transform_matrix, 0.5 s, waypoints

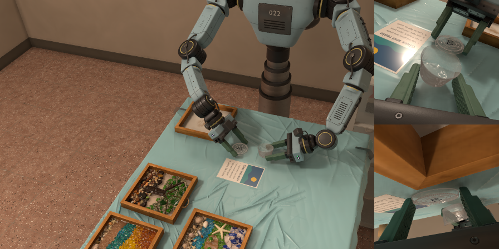R 587 12 19, 15 73 -66, -98 20 0, 66. L 582 126 26, 23 -90 -37, -97 -25 0, 48. Camera 1664 377 1124, -67 -36 -65, -41 91 -8
right matrix: -0.134 -0.979 0.152 0.587 -0.651 0.202 0.732 0.012 -0.748 -0.001 -0.664 0.019; gripper: 0.066
left matrix: 0.096 -0.968 0.234 0.582 -0.360 -0.252 -0.898 0.126 0.928 0.002 -0.372 0.026; gripper: 0.048

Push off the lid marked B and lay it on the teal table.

right matrix: -0.132 -0.980 0.151 0.587 -0.654 0.200 0.729 0.012 -0.745 -0.002 -0.668 0.014; gripper: 0.082
left matrix: 0.091 -0.970 0.226 0.582 -0.361 -0.244 -0.900 0.126 0.928 0.000 -0.372 0.013; gripper: 0.043
